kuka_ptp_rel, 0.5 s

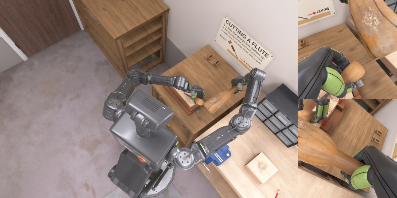R joints 97 28 -95 41 109 -86 -54, 610 -269 1070, -17 -33 -93, 34 87 -37, 0, tips 15 45 121, 22 48 125, 5 42 121, -12 47 122, -27 47 108. L joints 61 18 -69 99 51 -63 59, 470 -101 983, -20 -39 -90, -91 41 2, 32, tips 15 -21 124, 22 -69 126, 4 -68 125, -12 -64 121, -27 -66 109. Torso joints 479. Base. Camera -173 -203 2278, 33 26 -91, 59 -81 -2

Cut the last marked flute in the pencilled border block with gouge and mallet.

R: PTP_REL {A1 2.94, A2 -0.48, A3 -0.55, A4 -8.55, A5 0.54, A6 -11.44, A7 -12.91}
R: GRIP(0.2)
R: SET_index({index_x -0.2, index_y 1.0, index_z 1.3})
L: PTP_REL {A1 -0.12, A2 0.01, A3 -0.08, A4 0.25, A5 -0.28, A6 -0.06, A7 0.24}
L: GRIP(17.4)
SET_base({forward 0.2, left 0.3, turn_left -0.04})
